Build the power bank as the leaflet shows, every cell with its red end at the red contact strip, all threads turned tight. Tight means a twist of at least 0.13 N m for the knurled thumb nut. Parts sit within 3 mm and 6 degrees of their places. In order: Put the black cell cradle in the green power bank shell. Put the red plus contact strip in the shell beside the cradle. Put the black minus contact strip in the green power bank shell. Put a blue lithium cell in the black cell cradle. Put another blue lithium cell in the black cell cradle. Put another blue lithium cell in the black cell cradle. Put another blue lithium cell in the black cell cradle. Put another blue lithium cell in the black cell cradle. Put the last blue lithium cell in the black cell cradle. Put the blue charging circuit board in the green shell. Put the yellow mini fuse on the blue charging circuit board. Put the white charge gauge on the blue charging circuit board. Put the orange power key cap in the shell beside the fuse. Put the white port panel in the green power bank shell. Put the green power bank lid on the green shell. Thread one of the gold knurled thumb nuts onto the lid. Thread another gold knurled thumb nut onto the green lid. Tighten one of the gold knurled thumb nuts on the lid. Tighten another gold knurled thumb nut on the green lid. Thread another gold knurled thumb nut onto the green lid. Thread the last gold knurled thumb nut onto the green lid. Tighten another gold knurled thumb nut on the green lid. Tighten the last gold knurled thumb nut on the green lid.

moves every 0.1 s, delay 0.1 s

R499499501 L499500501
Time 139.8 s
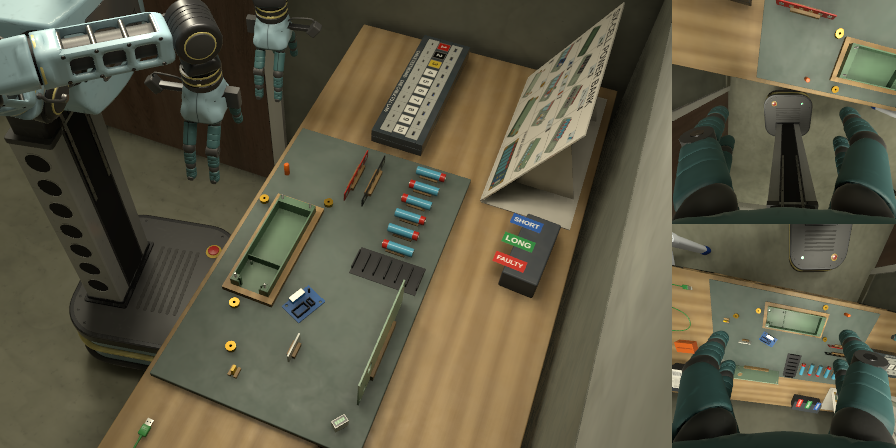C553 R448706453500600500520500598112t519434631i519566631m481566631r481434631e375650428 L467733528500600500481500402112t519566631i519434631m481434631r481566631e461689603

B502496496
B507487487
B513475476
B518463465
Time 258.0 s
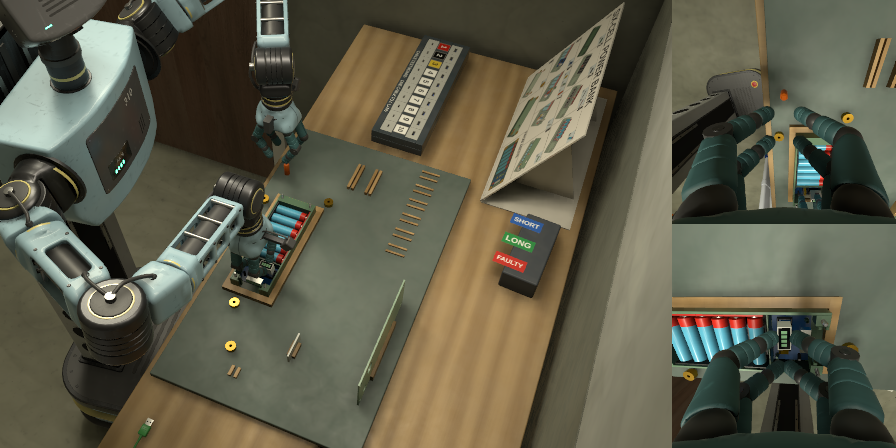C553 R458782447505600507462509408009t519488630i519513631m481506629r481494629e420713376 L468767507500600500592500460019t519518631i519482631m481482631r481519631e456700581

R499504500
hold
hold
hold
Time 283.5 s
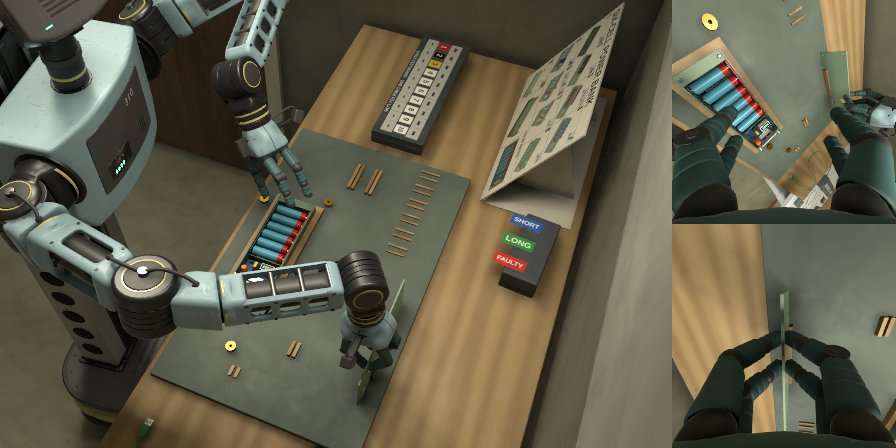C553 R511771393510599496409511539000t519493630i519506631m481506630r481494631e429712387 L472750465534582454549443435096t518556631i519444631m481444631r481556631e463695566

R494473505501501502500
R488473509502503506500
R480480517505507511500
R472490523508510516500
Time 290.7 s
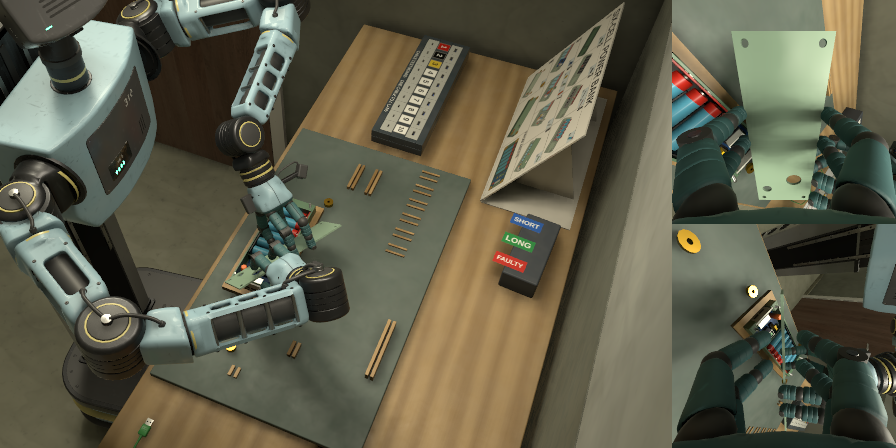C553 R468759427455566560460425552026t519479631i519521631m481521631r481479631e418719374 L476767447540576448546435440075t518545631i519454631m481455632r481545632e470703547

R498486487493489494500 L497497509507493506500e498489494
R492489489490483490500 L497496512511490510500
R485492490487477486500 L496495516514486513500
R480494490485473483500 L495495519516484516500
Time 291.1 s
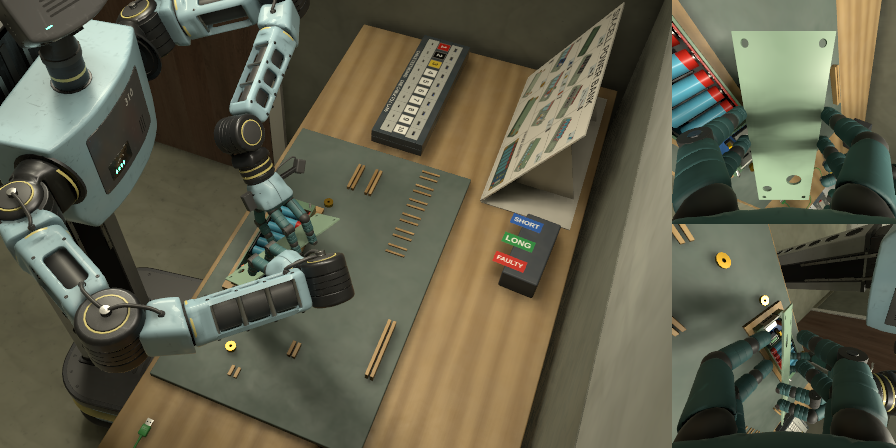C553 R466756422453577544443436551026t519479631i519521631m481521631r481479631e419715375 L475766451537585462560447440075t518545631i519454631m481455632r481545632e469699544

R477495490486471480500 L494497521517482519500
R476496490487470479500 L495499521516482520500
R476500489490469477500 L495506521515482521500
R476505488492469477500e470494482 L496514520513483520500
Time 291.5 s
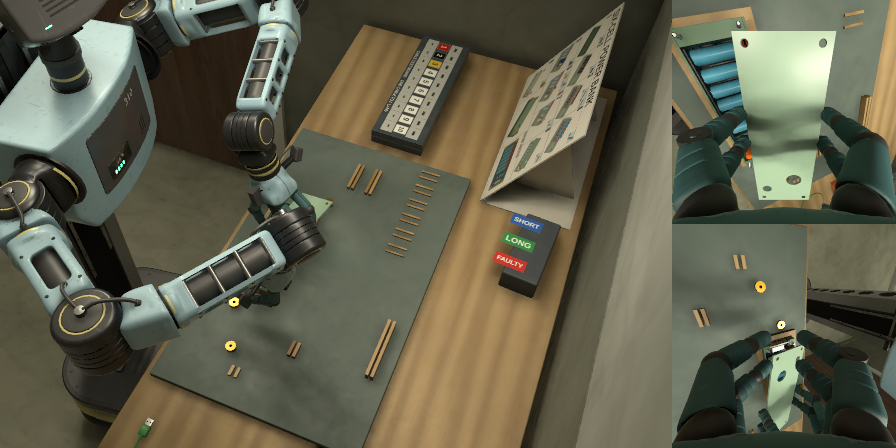C553 R458755417465593514413462532025t519479631i519521631m481521631r481479631e412710370 L473766458521597486581475447075t518545631i519454631m481455632r481545632e469699541

R476516488494470477500e463500479 L496523518511485518500
R476525488496472478500 L497528515508488515500
R480531490498476480500 L498524510505492510500
R483532492500481484500 L499518506503496505500
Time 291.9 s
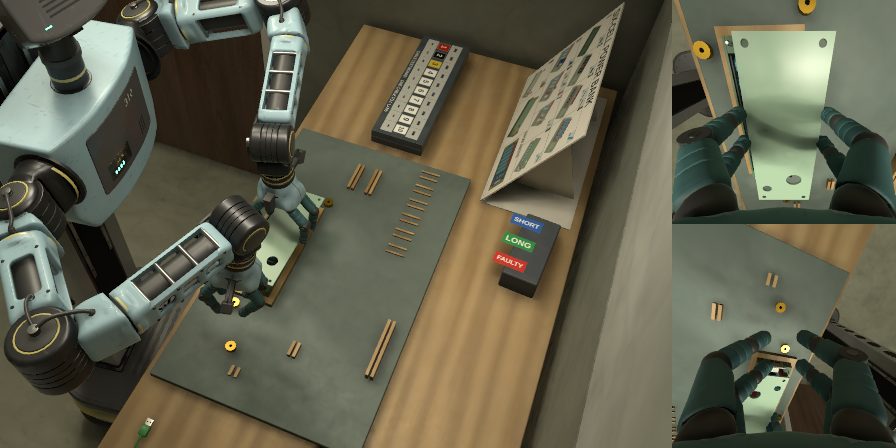C553 R450765412493600500400493497025t519479631i519521631m481521631r481479631e397712363 L472776464501600500592499460074t518545631i519454631m481455632r481545632e470704540

R489527496500488490500
R493519498500493495500
R497510500500497498500 L499500501500500500500
hold
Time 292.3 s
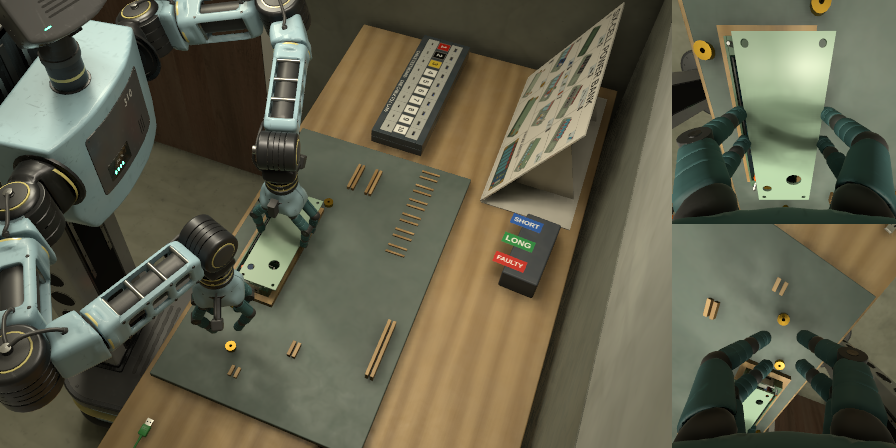C553 R448771411500600500401500488025t519479631i519521631m481521631r481479631e391715360 L472777464500600501592500461074t518545631i519454631m481455632r481545632e471706539

L499500501
hold
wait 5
L496499503499500500500
L493500505
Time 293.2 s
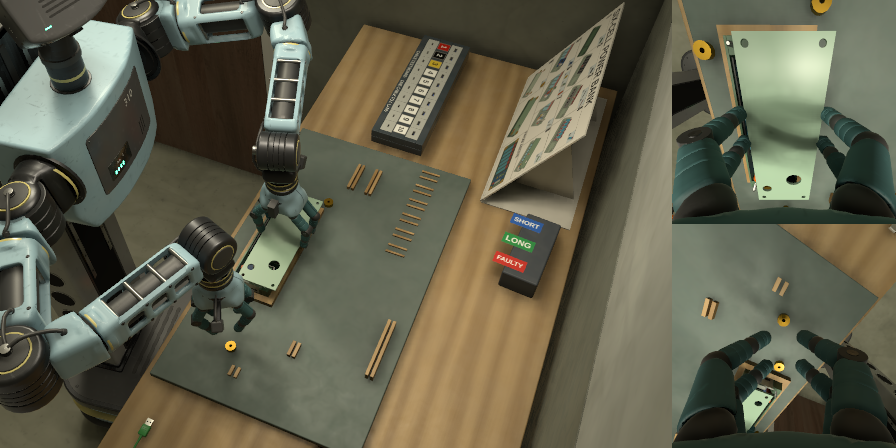C553 R448771410500600500401500488025t519479631i519521631m481521631r481479631e390715360 L472778465500600500592500461074t518545631i519454631m481455632r481545632e471706539

L491500506499500501500
R500499502 L490501506499500501500
L492501505
L494502504
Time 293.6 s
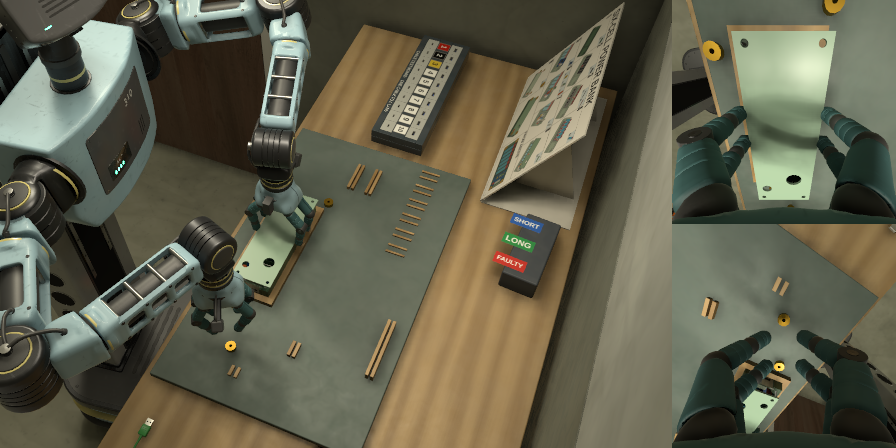C553 R448771411500600500401500488025t519479631i519521631m481521631r481479631e391715360 L469778466500600499592500461075t518545631i519454631m481455632r481545632e471706541

R499500501 L496502503
L498502502
L499503501
L499504501
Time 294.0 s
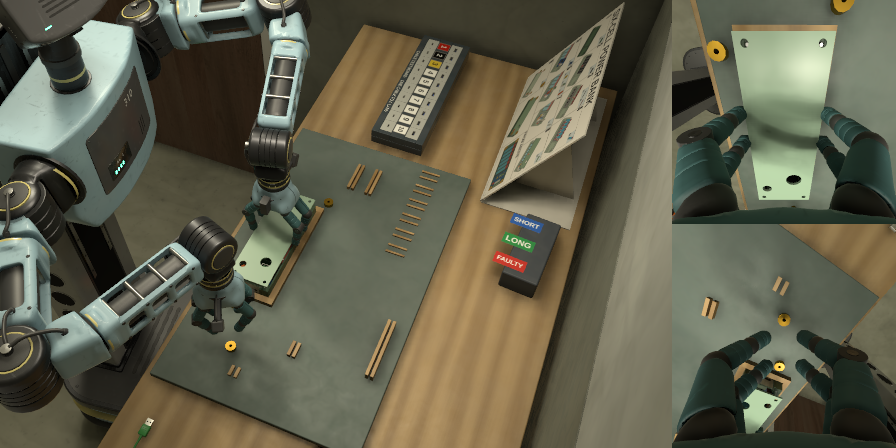C553 R448771411500600500401500488025t519479631i519521631m481521631r481479631e391715360 L468779467500600499592500461075t518545631i519454631m481455632r481545632e471706542

L499504501
L499504501
L499504501
L499504501
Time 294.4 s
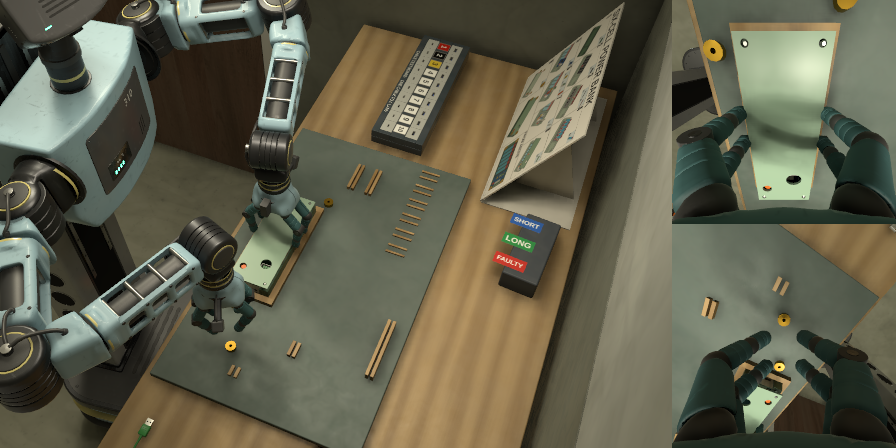C553 R448771411500600500401500488025t519479631i519521631m481521631r481479631e391715360 L468781467500600499592500461075t518545631i519454631m481455632r481545632e471707541

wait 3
Lt500491500i500515500m500514500r500485500
Lt500497500i500505500m500505500r500495500
Lt500501500i500499500m500499500r500501500
Lt500503500i500497500m500497500r500503500
Lt500505500i500495500m500495500r500505500
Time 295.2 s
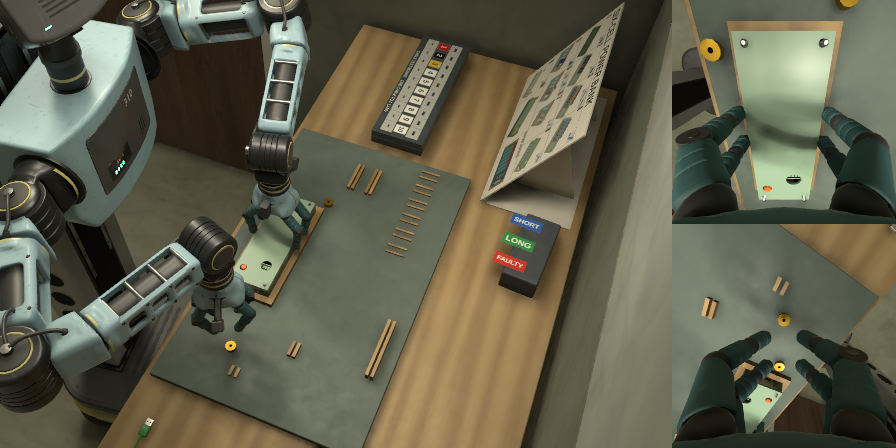C553 R448771411500600500401500488025t519479631i519521631m481521631r481479631e391715360 L468782467500600499592500461079t518547631i519452631m481453631r481547631e471707541

Lt500506500i500495500m500494500r500506500
Lt500504500i500497500m500497500r500504500
hold
L500499501
L500494501
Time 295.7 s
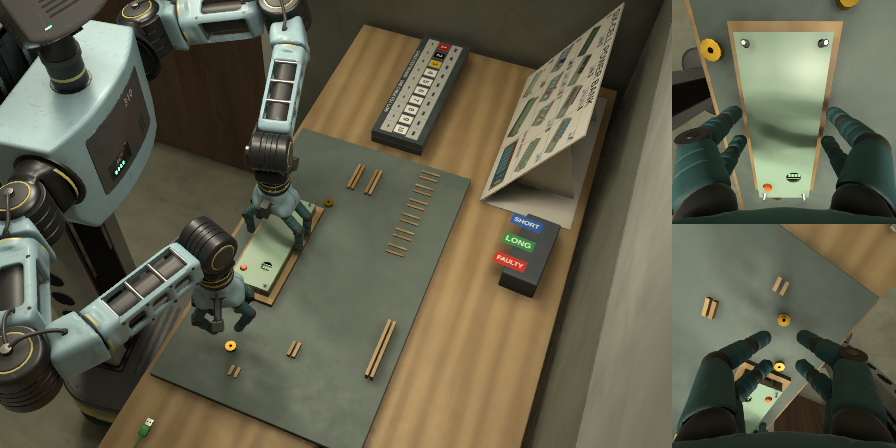C553 R448771411500600500401500488025t519479631i519521631m481521631r481479631e391715360 L468781467500600499592500461088t518552631i519448631m481448632r481552632e471707541

L499489501
L499485501
L499484501
L499488501
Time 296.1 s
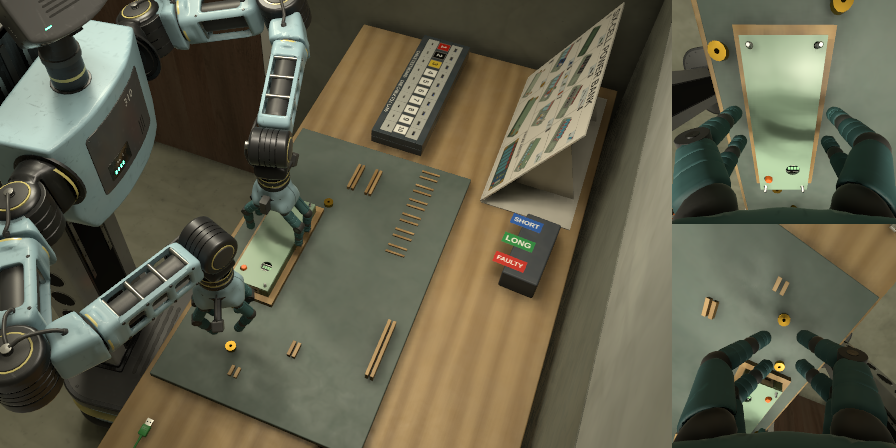C553 R448771411500600500401500488025t519479631i519521631m481521631r481479631e391715360 L468777467500600499592500461088t518552631i519448631m481448632r481552632e470705542

hold
hold
hold
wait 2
R498499501500492500500 L497499504500505500500t500488500i500512500m500510500r500490500
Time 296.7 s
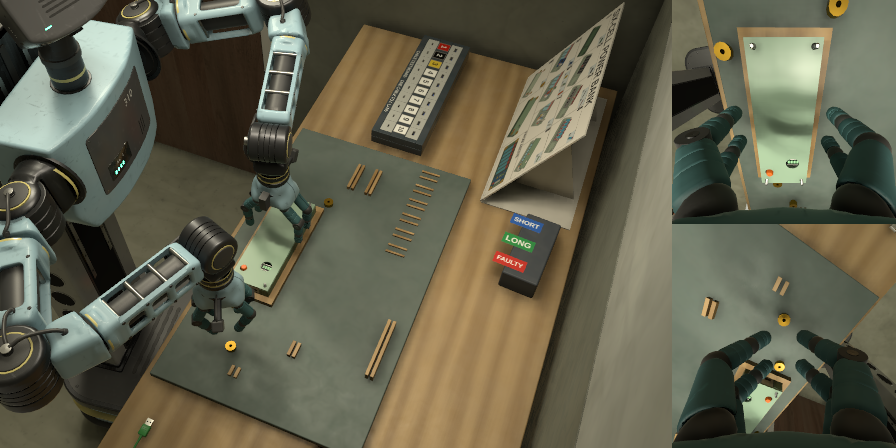C553 R448771411500600500401500488025t519479631i519521631m481521631r481479631e391715360 L468776467500600499592500461088t518552631i519448631m481448632r481552632e470705542

R496500500500483500500 L495498509500511500500e499496507
R494506499500469500500 L490497516500523500500t500489500i500511500m500510500r500490500
R493514499500462500500 L485496523500534500500t500488500i500511500m500510500r500490500
R494523499500466500500 L480496530500545500500t500488500i500512500m500510500r500489500
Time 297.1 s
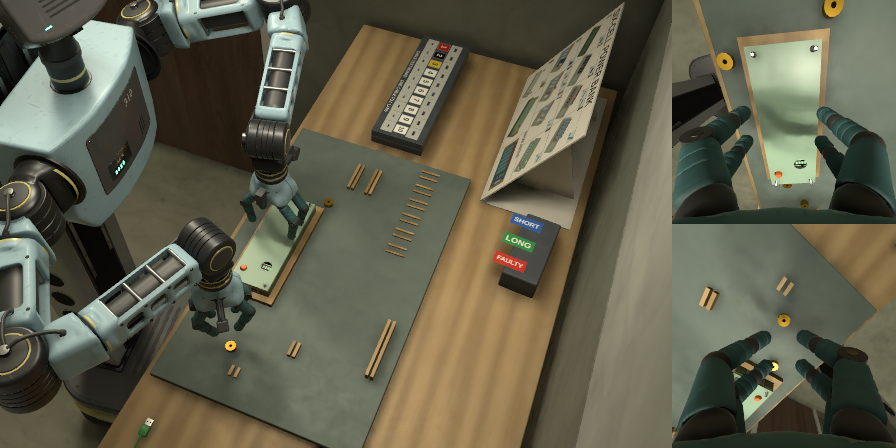C553 R447773410500600500407500464025t519479631i519521631m481521631r481479631e389716360 L466775470500600499583500445064t518540631i519460631m481458632r481542632e470704546

R496527500500477500500 L479497536500551500500t500488500i500512500m500511500r500489500
R498521500 L479499539501554500500t500488500i500512500m500512500r500489500
L480500539501554500500t500495500i500507500m500513500r500487500
L483501535501549500500t500495499i500506499m500506499r500494499e492503531
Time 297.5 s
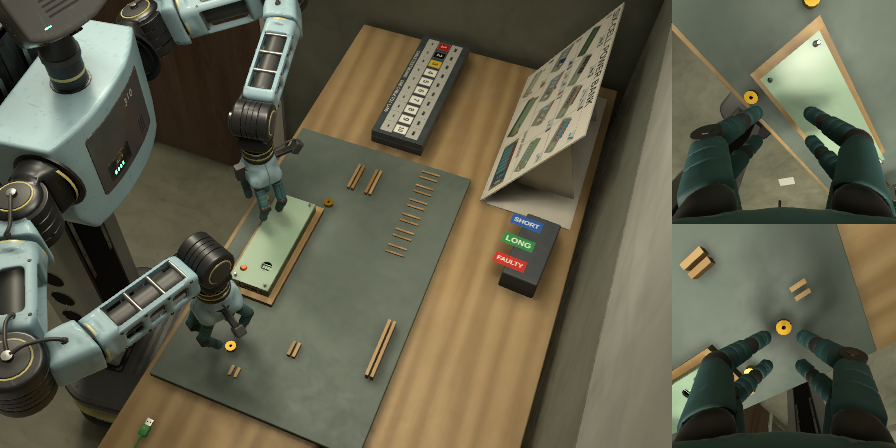C553 R446781410500600500420500440025t519479631i519521631m481521631r481479631e389719360 L458774484500600499527499404033t519524631i519474631m481473632r481528632e468705559

L486505529501540500500i500505499m500506499r500493499e492502524
L491515520501527500500t500496500i500505499m500505499
L494524512501516500500t500494498i500510497m500510497r500490497
L497520505t500499500i500503500m500504499r500496499
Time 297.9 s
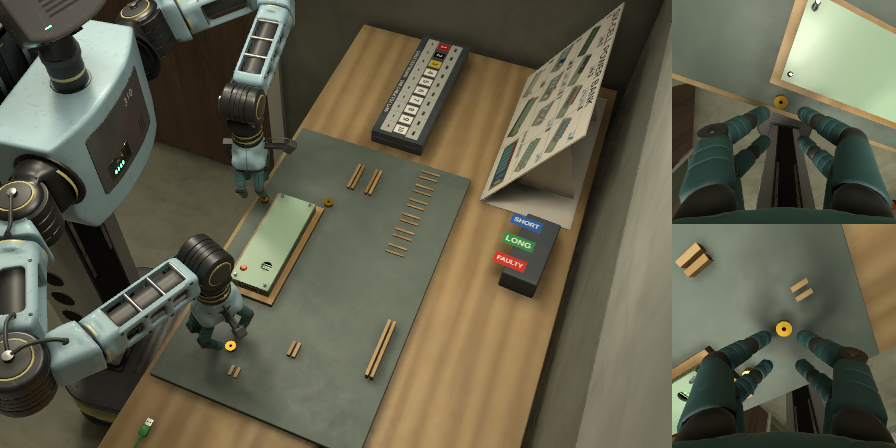C553 R446781410500600500420500441025t519479631i519521631m481521631r481479631e389719360 L454779492500600500488500401023t519519630i519480630m481480630r481521631e466707566

Lt500502501i500499501m500499501r500501501
hold
L499500501i500497501m500497501
Lr500501500
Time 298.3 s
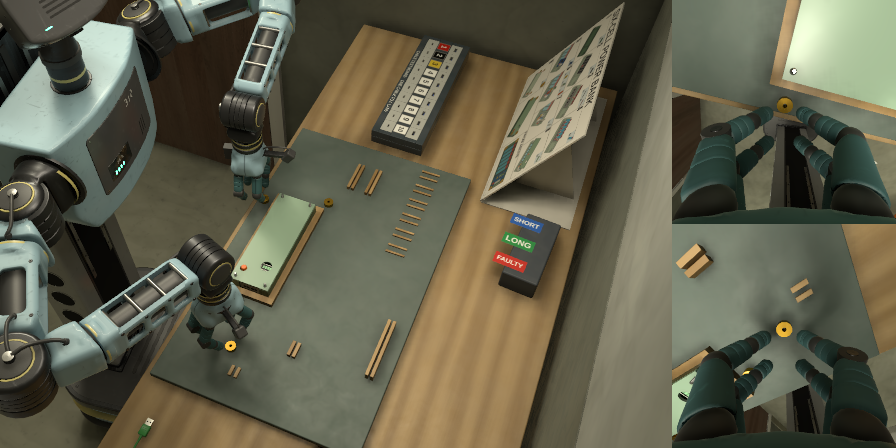C553 R446781410500600500420500441025t519479631i519521631m481521631r481479631e389719360 L454781493500600500486500401025t519521631i519480631m481480631r481521631e466708565

R499500501500499500500
hold
R499500500500496500500 L500503501500501500500
R498500499500490499500e498497501 L500510500500503501500
R497504499500488499500 L499515500499504501500
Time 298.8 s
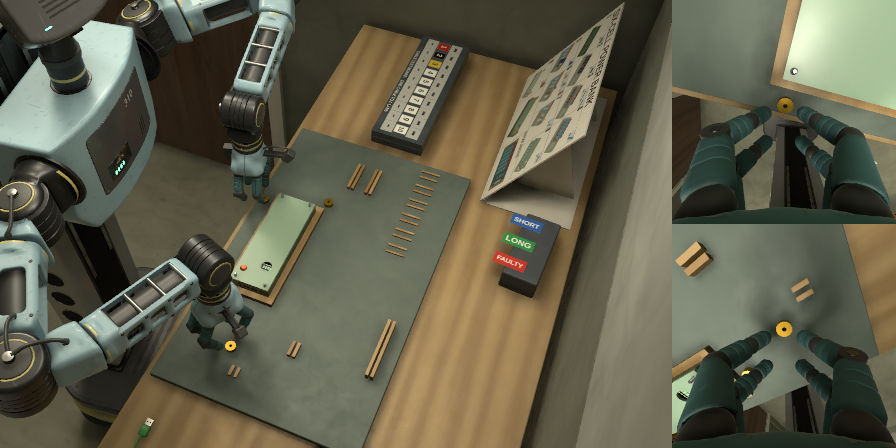C553 R446781410500600500422500438025t519479631i519521631m481521631r481479631e388719359 L454782493500600500485500401026t519521631i519479631m481479631r481521631e467709565

R497510499500490499500 L499516500499504500500
R498514500 L499511501
R499514501 L499506501500501500500
R499511501
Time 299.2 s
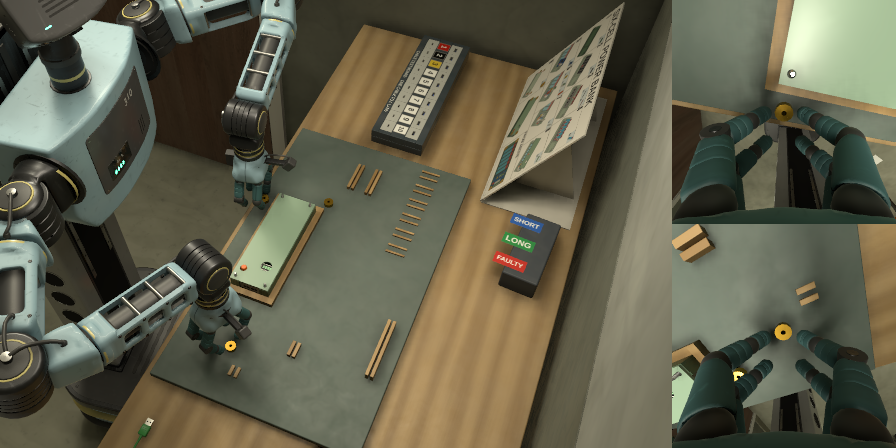C553 R445785409501600500429501430025t519479631i519521631m481521631r481479631e388720359 L454787492500600500481500402026t519521631i519479631m481479631r481521631e467711565

hold
hold
hold
hold
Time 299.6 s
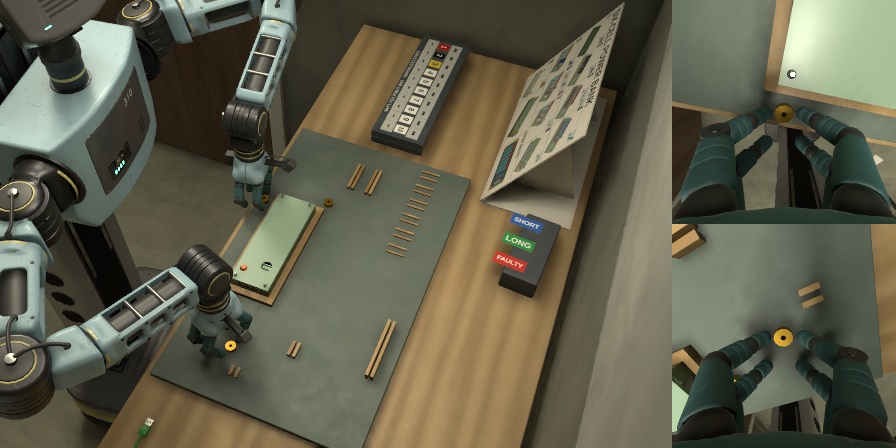C553 R445787409501600500429501430025t519479631i519521631m481521631r481479631e388720359 L454787492499600500481500402026t519521631i519479631m481479631r481521631e467711565

Rt500504501i500494500m500495500r500505500 Lt500494500i500505500m500505500r500495500
hold
Rt500504500i500494500m500495500 Lt500494500i500505500m500505500
Ri500498500m500498500 Lt500498500i500502500m500502500
Rt500505498i500494497m500494498r500505498 Lt500495498i500506498m500505498r500495498
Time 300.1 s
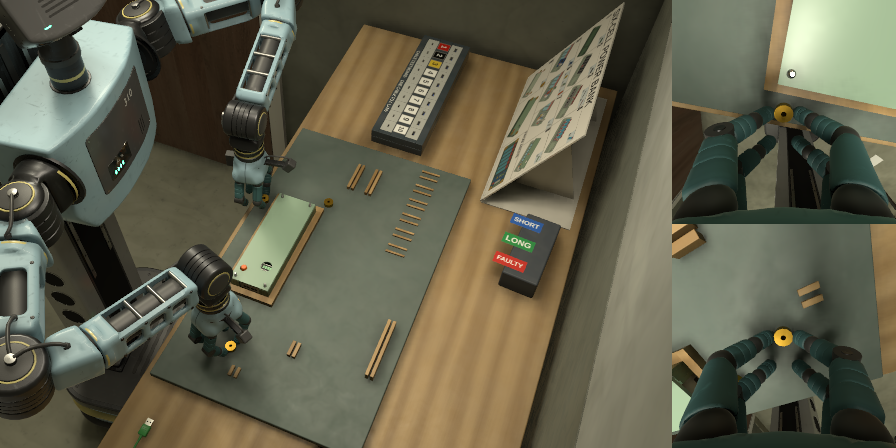C553 R445787409501600500429501430017t519483631i519516632m481516631r481484631e388720359 L454787492499600500481500402017t519516632i519483631m481484631r481516631e467711565

Rt500508497i500487495m500489496r500511496 Lt500492496i500512495m500511495r500489495
Rt500511496i500483493m500485494r500515494 Lt500489495i500517493m500515494r500486494
Lt500491496m500511495
R499495501500497500500t500511496 L499497500t500491497
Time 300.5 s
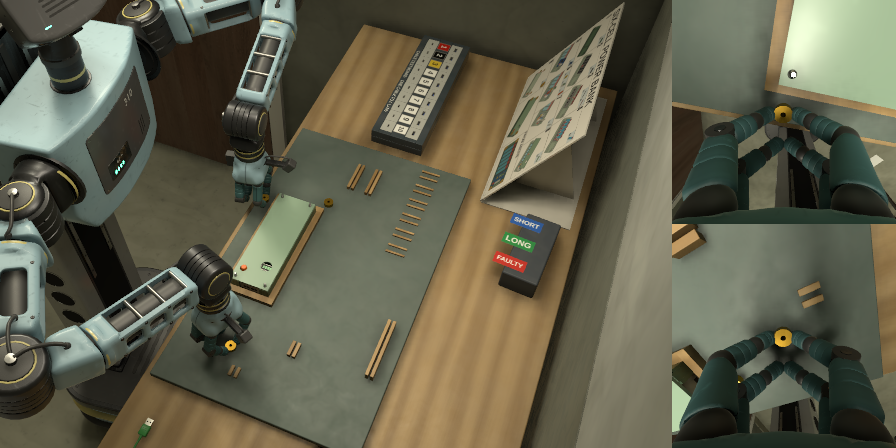C553 R445787409501600500429501430013t519485631i519514631m481506627r481494627e388720359 L454788493499600500481500402014t519514630i519484631m481494627r481507627e467711565

R500487502500493500500 L500492500500499500500m500505498
R501476504500484500500 L500484499500493500500
R502466505500473500500 L501476498500484500500
R503467507500461500500 L503472495500472500500
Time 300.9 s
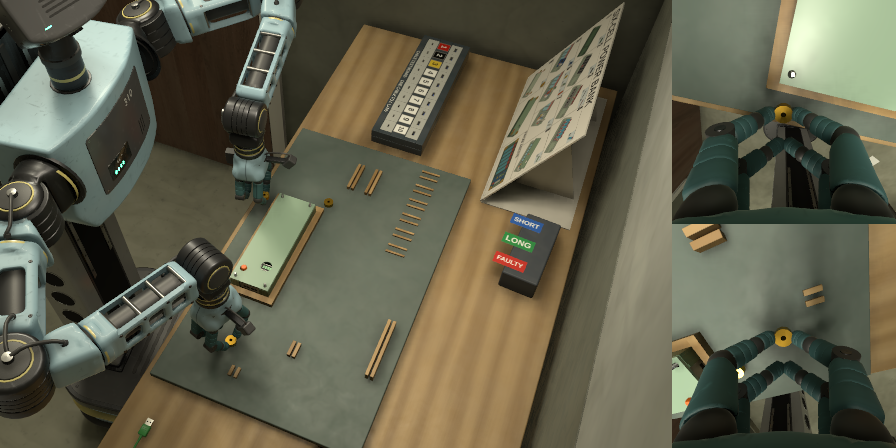C553 R445780410501600500442501418013t519485630i519514631m481506627r481494627e388718359 L454783492499600500489500401014t519514630i519484631m481494627r481507627e467709565

R505478508500452500500 L506473492500459499500
R507490508499446500500e514494504 L508480490500450500500e500487492
R509497508500444500500 L510489489500444500500e502492490
R510499508500443500500 L512495490500442500500e502494490
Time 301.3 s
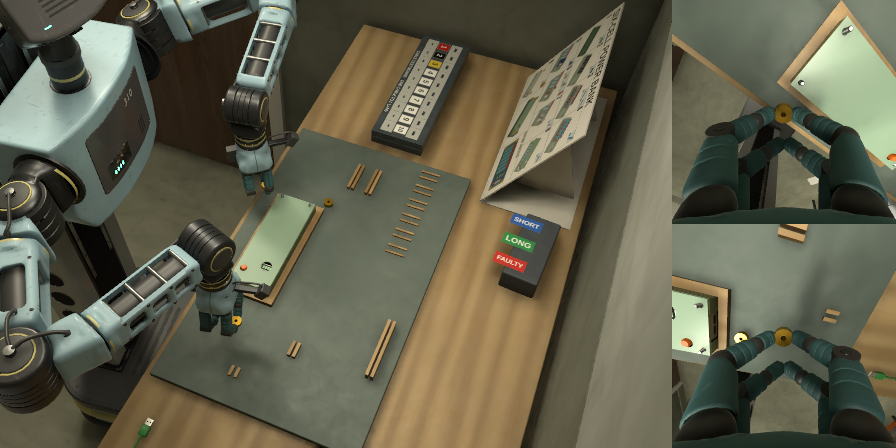C553 R448775413500600500502500400013t519485630i519514631m481506627r481494627e392716360 L457775489500600500545500411014t519514630i519485631m481494627r481507627e467705563

R512499509500443500500 L514498491500441499500e502496490
R513499510500443500500 L515499492500440499500e502497492
R515499511500443500500 L516500494500440500500e502499493
R516499512500444500500 L516500495500440500500e501497495
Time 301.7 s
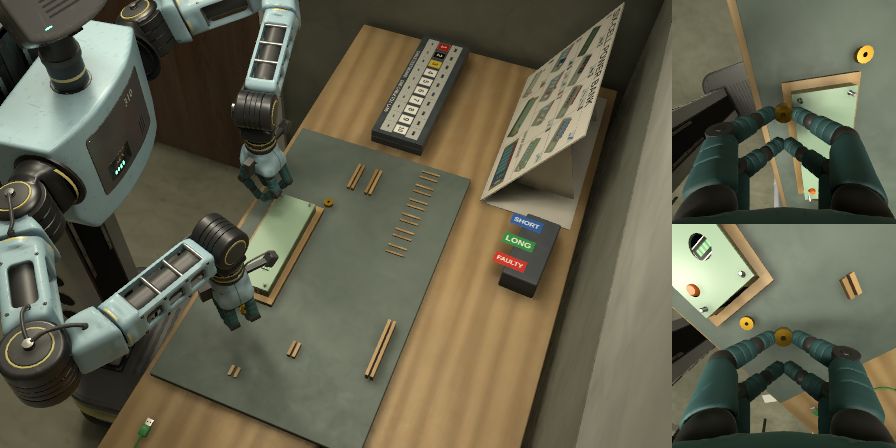C553 R453775416499600500567501426013t519485630i519514631m481506627r481494627e399715363 L463775485500600500593500464014t518514630i519485631m481494627r481507627e467704560

R517500513500444499500 L517501497500441500500
R517501514500443499500 L517500499500441499500
R518501515500443499500 L517500500500441499500
R518501517500443500500 L516501502500440499500
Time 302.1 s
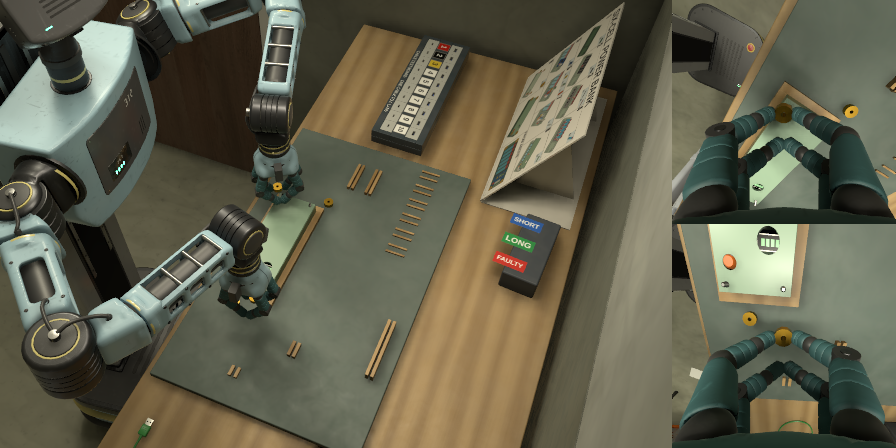C553 R459775421500600500599500487013t519485630i519514631m481506627r481494627e406716366 L469775484500600500593500537014t518514630i519485631m481494627r481507627e468703559

R518501519500444500500 L515502504500441499500
R516501518501449500500e521499514 L512502505499445499500e499497501
R513502516501457499500e518498512 L510502505499453500500e499497500
R509501512500468499500 L506501504500465500500
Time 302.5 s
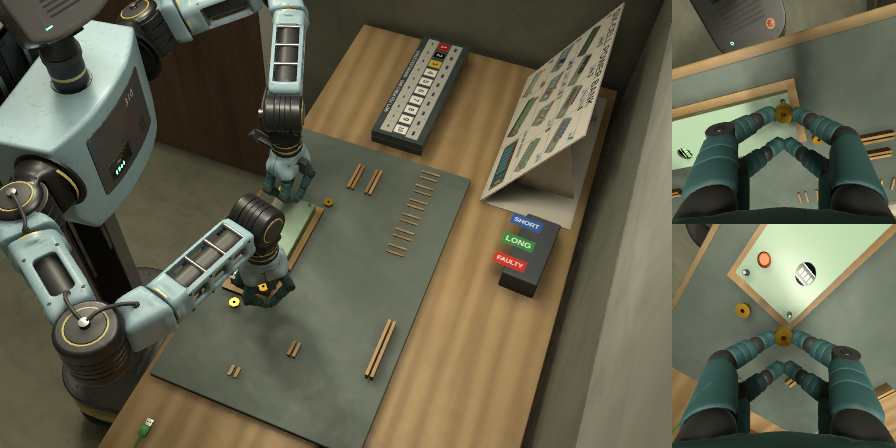C553 R466776427499600500587501549013t519485630i519514631m481506627r481494627e414716371 L474776486500600500548500587014t518514630i519485631m481494627r481507627e467702559

R505501508500480499500 L503501502500478500500
R502500504500490500500 L501500501500488500500
R500500502500496500500
hold
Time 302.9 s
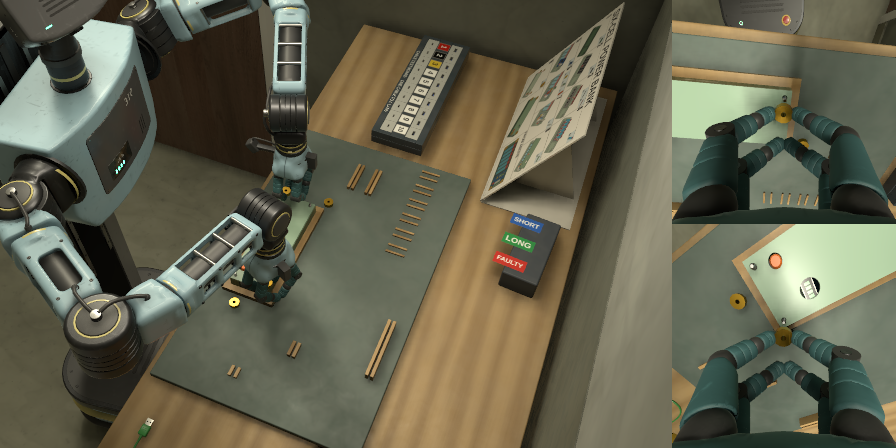C553 R467776429500600500577500564013t519485630i519514631m481506627r481494627e416716372 L475776486500600500529500596014t518514630i519485631m481494627r481507627e467702560

hold
hold
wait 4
R496499503 L496500502
R494500505 L493500503
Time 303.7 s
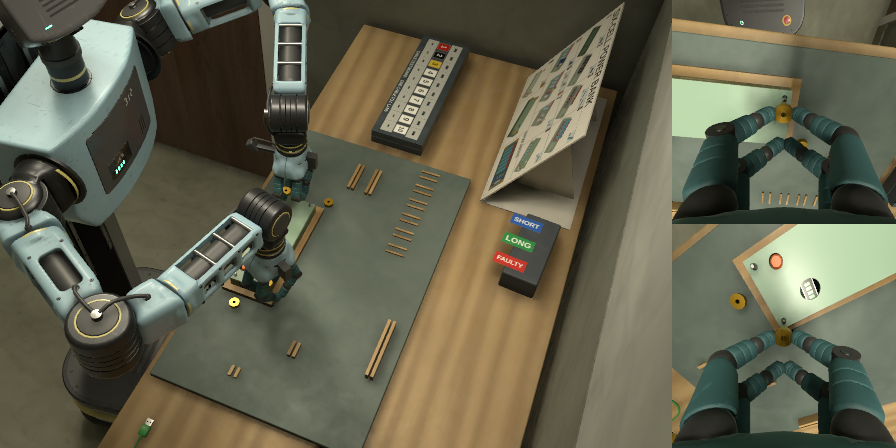C553 R467776429500600500577500564013t519485630i519514631m481506627r481494627e416716372 L475776486500600500529500596014t518514630i519485631m481494627r481507627e467702560

R494500506 L492500504
R495501505 L494501503
R497502503 L496502502
R498503502 L498503501i500517493
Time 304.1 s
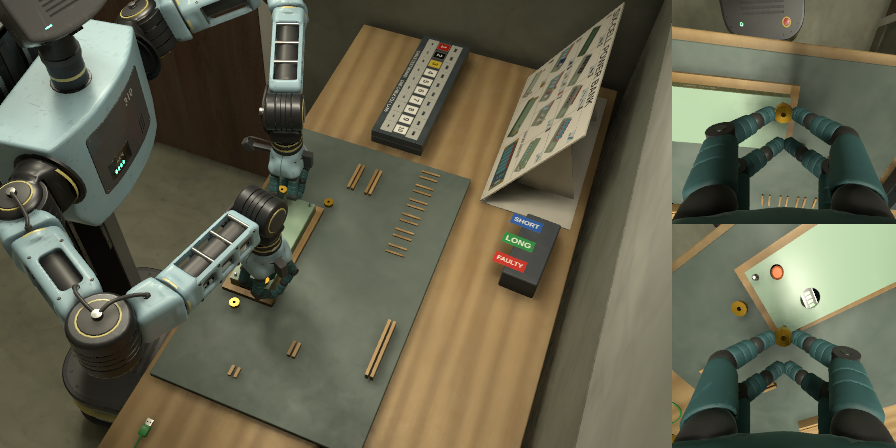C553 R466777431500600500577500564013t519485630i519514631m481506627r481494627e416716373 L473777487500600500529500596014t518514630i519485631m481494627r481507627e467702561

R499505501 L499505500
R499506500 L499506500
R499506500 L499506500
R499504500 L499504501
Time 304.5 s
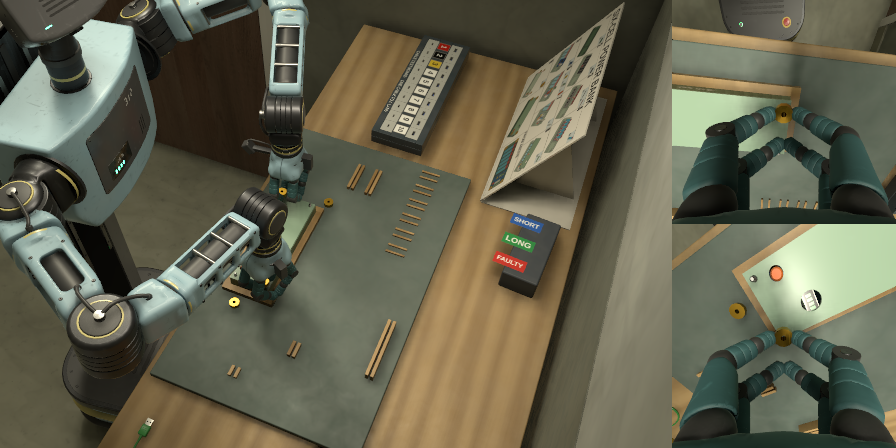C553 R466779431500600500577500564013t519485630i519514631m481506627r481494627e416717373 L473779487500600500529500596013t518514630i519485631m481494627r481507627e467703560

R499502500i500483493 L499502501
R498500500500503500500 L499501500500503500500
R497500499500513500500 L498501499500513500500
R495500498500526500500 L497501497500526500500
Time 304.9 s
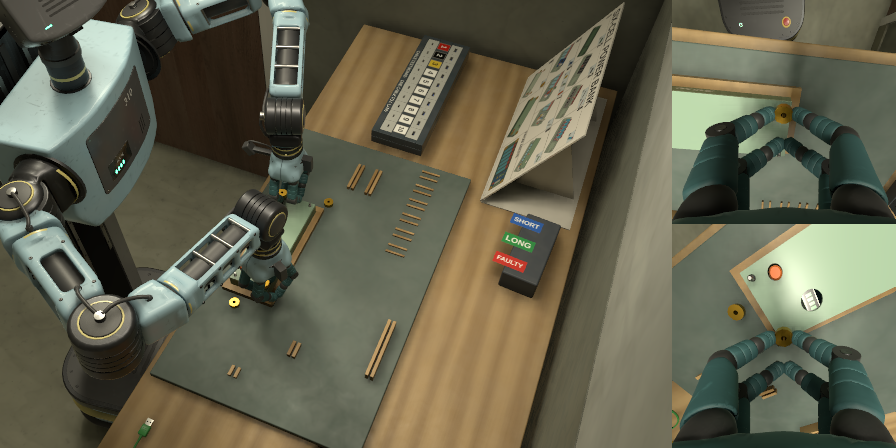C553 R465779431500600500580500560013t519485630i519514631m481506627r481494627e416717373 L473779487499600500534500594013t518514630i519485631m481494627r481507627e467703560

R493500497500543500500 L495501495500543499500
R490500498500556500500 L494501494500557499500
R489500499500564500500 L491501494500565500500e502502494
R488500501499567500500e495498496 L490501495500568500500
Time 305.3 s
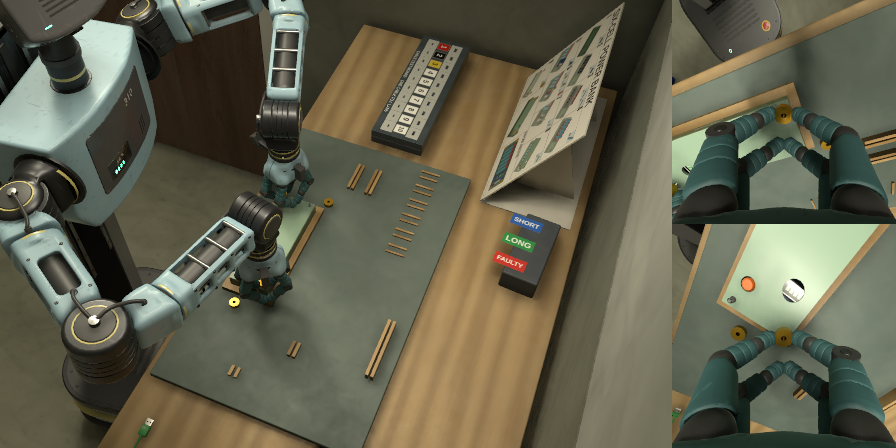C553 R463779430500600501600500502013t518485630i519514631m481506627r481494627e414718371 L471779485500600500582500557013t518514630i519485631m481494627r481507627e468704558

R489500503499569500500e498497499 L489501497500569500500
R489500506500569500500 L489500499500569500500
R491500508500568500500 L489501502500569500500
R493500509500568500500 L489500504500569500500
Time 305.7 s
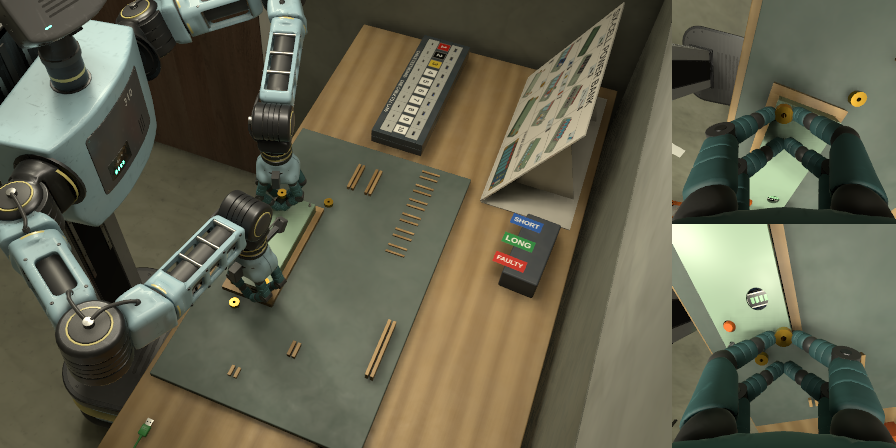C553 R459779432500600500559500419013t518485630i519514631m481506627r481494627e413717370 L467779484500600500594500466013t518514630i519485630m481494627r481507627e468705558

R495500510500568500500 L490500506500569500500
R497500511500569500500e506499506 L492501508500569501500e499503507
R499500511500569500500 L493501509500569501500e498502509
R501500511500568500500 L495500510500569501500e498503510
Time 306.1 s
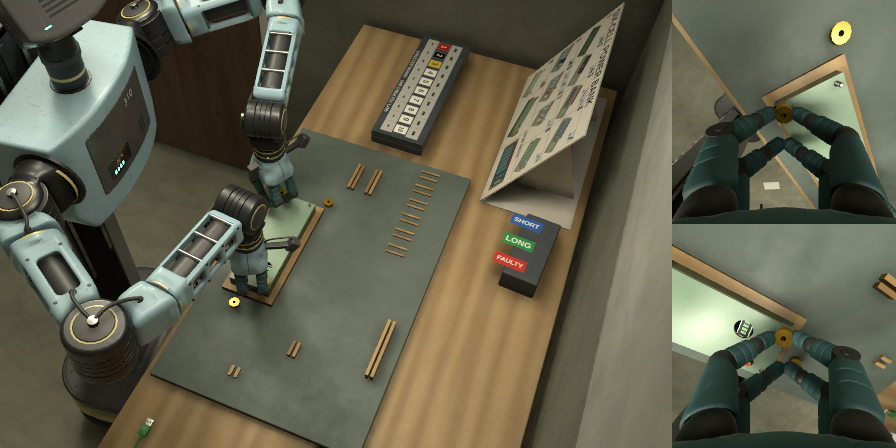C553 R458779435500600500478500402013t518485630i519514631m481506627r481494627e415717372 L464779487500600500535500406013t518515630i519485630m481494627r481507627e468706560

R504500510500568500500 L497500511500568500500e497503511
R506500509500568500500 L500501511500568500500e497504511
R507500508500569500500 L502501510500568500500e497504511
R509500506500569500500 L504500510500568501500e497504509
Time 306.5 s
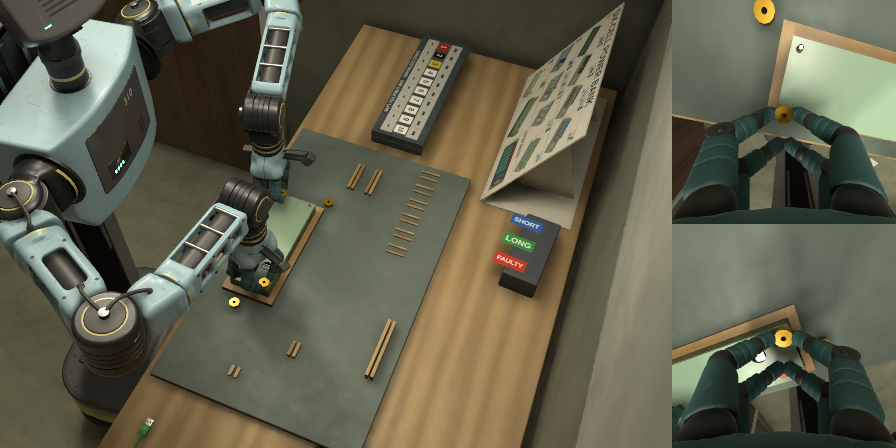C553 R460779439500600500412500452013t518485630i519514631m481506627r481494627e419717374 L464779490500600500453500412013t519514630i519485630m481494627r481507627e467707564

R510500504500568500500 L506500508500568501500e497502509
R510500501500568500500 L507500507500568500500e497502507
R510500499500568500500 L508500505500569500500e498503505
R509500497500568499500 L509500503500569500500e499503503
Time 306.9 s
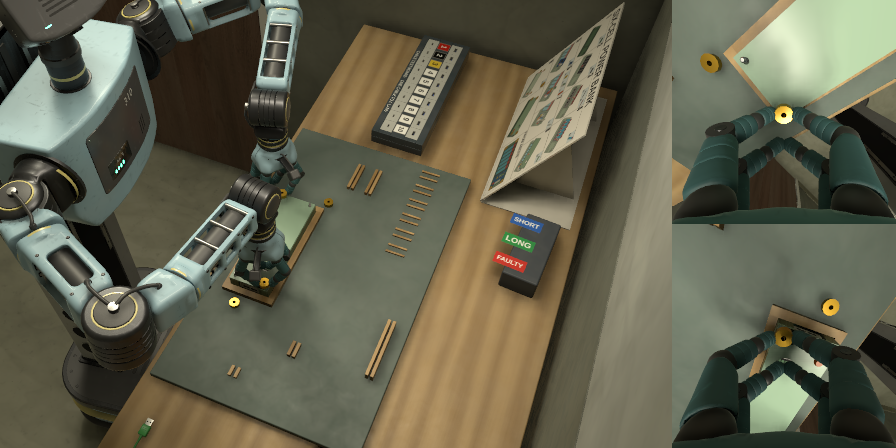C553 R464779439499600500403499524013t518485630i519514631m481506627r481494627e421718376 L467779493500600500406500467013t519514630i519485630m481494627r481507627e466708567

R508500494500568499500 L509500501500569500500e500503501
R507500493500568499500 L509500498500568500500e502504496
R505500491500569500500 L509500496501568500500e503503495
R503500490500569500500 L508501494501568500500e504502492
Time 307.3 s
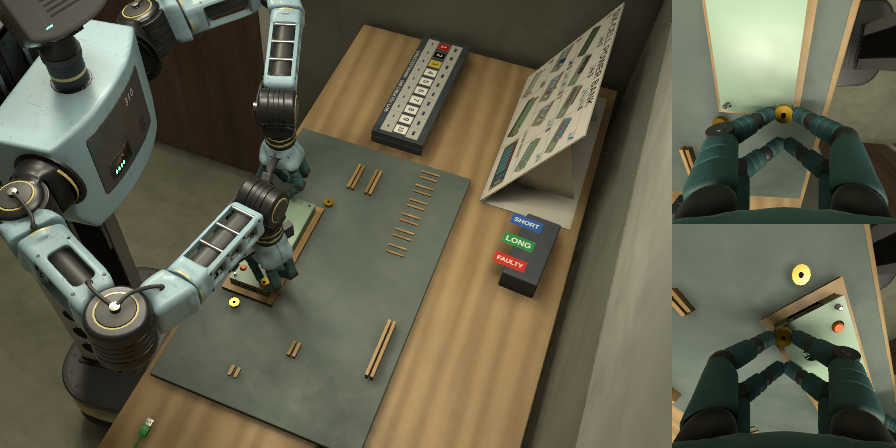C553 R467779437500600500454500589013t518485630i519514631m481506627r481494627e420717376 L471779492500600500413500549013t519514630i519485630m481494627r481507627e466709567

R501500489500568500500 L506500493500568500500e503501492
R499500490500564500500 L504500492500565500500
R498500493500545500500 L502500494500545500500
L500500497500523500500
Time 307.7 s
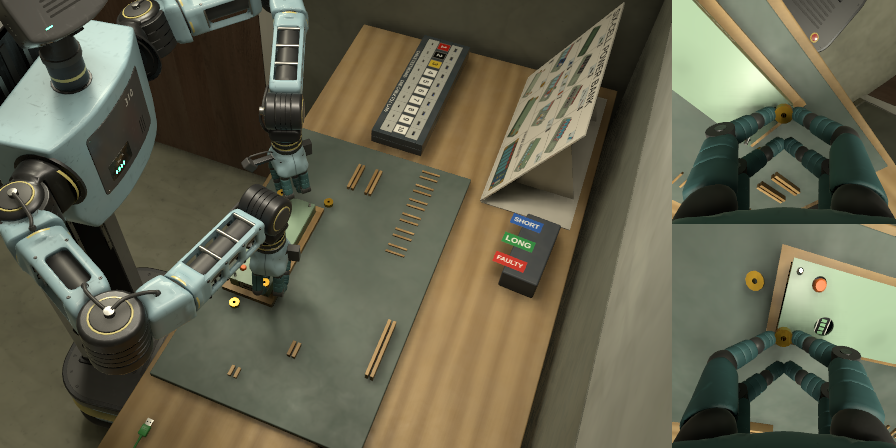C553 R467779433500600500532500595013t518485630i519514631m481506627r481494627e418718374 L473779490500600500474500597013t519515630i519485630m481494627r481507627e467710565

hold
hold
hold
R499500501500497500500t500507498i500487495m500496498r500504498 L499500501500497499500t500493498i500513495m500504499r500496499
R499499501500493500500t500502499i500495498m500499499r500501499 L499500502500493499500t500498500i500504499m500501500r500499500
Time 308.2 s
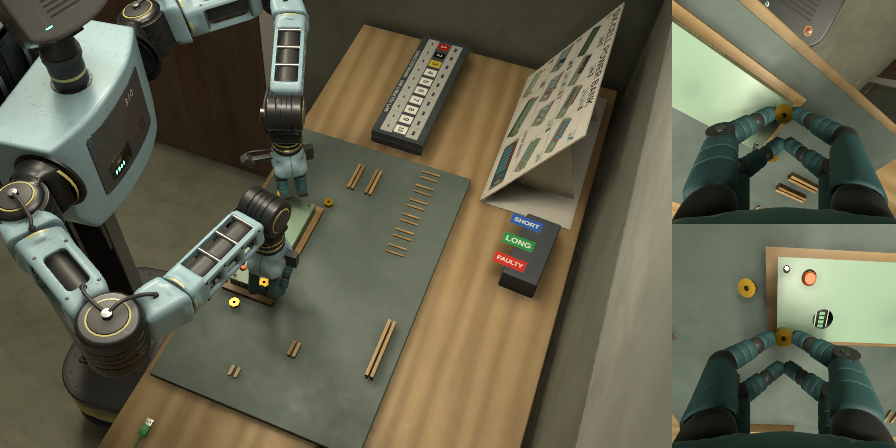C553 R467779433500600500534500594013t518485630i519514631m481506627r481494627e418718374 L473779489500600500477500597013t519514630i519485630m481494627r481507627e467710564

R500498503500484500500t500499500i500501500m500501500r500499500 L498499503500484500500t500501500i500499500m500499500r500501500
R500497505500473500500t500497500i500503500m500503500r500497500 L497498505500473500500t500503500i500497500m500497500r500503500
R499496508500456500500t500496500i500504500m500504500r500496500 L496496506500457500500t500504500i500496500m500496500r500504500
R497496509500441499500 L494496507500445500500e497496506
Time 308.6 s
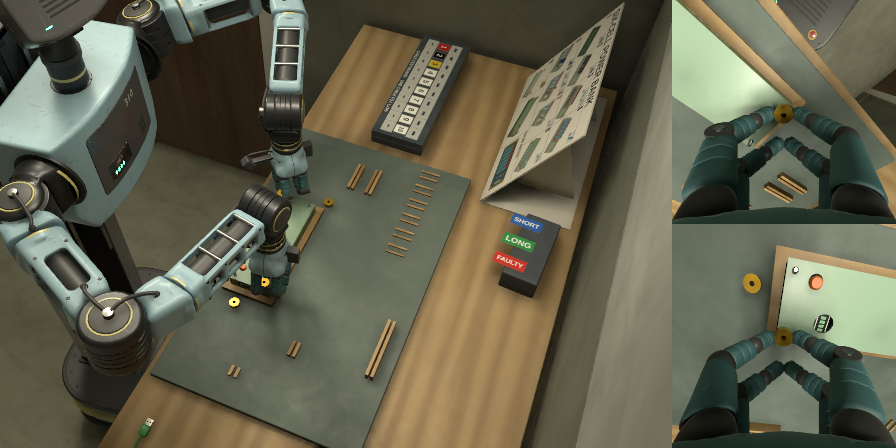C553 R467779434499600500511500599018t518482631i519517631m481508628r481492627e419718375 L472779490500600500455500589018t518517631i519482631m481492628r481509627e467710566

R495497510500433499500 L492497507500437500500i500499500m500495501r500504501e497495506
R493498510500430500500i500502500m500506502r500494502 L491498506500434500500t500501500i500499500m500493502r500506502e498497503
R492499509500429500500m500508503r500492503 L490499504500433500500t500501500m500492503r500507503e498496502
R490500507500429500500m500508503r500492503 L489500502500433500500m500493502r500507502
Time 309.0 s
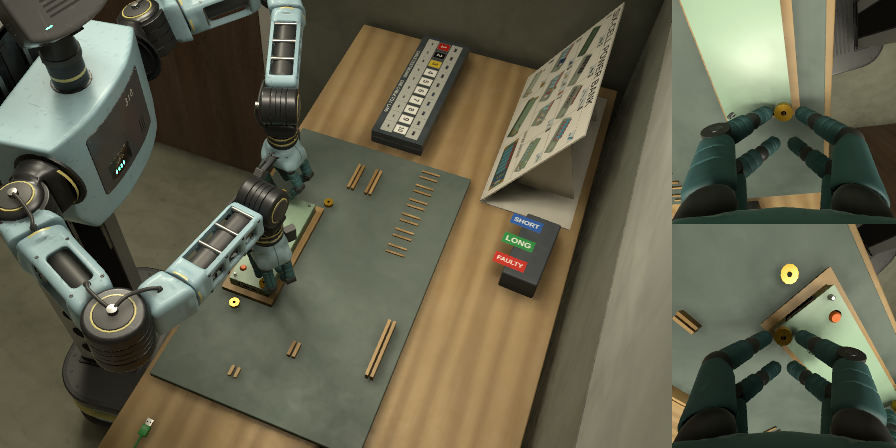C553 R466778438500600500434500575023t518480631i519520631m481513628r481487628e421718376 L470778493500600500405500532023t518519631i519480631m481486629r481514629e466708568

R489500505500429500500e499498499 L488500499500433500500t500501500
R488499502500429500500t500499500m500503501r500497501 L489499497500433500500m500497501r500503501
R488499500500429500500m500502501 L490499495500433500500r500502501
R488499498500429500500 L491500494500433500500
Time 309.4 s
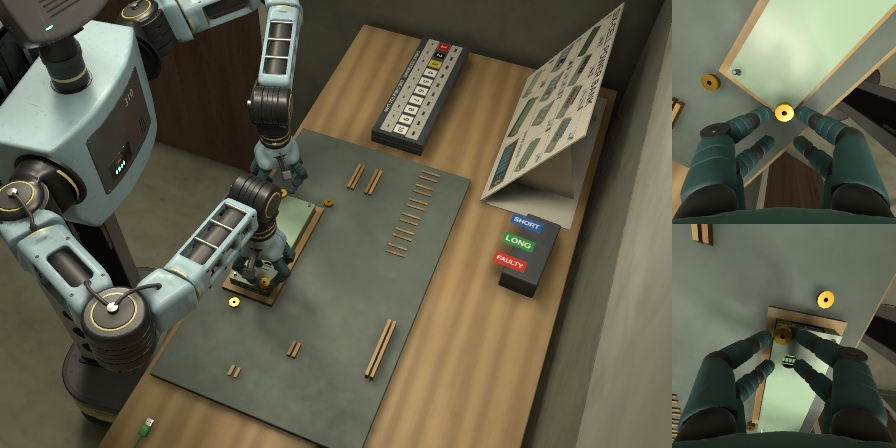C553 R462778439500600500400500497025t518480631i519520631m481519631r481481631e420717375 L466778492500600500413500451024t518520631i519480631m481481631r481519630e466707567

R489500495500429500500m500501500r500499500 L493500492500433500500
R491500493500429500500 L494500491500433500500e503494488
R492500491500429500500 L496499490500433500500e503493487
R494499490500429500500 L498499489500433500500
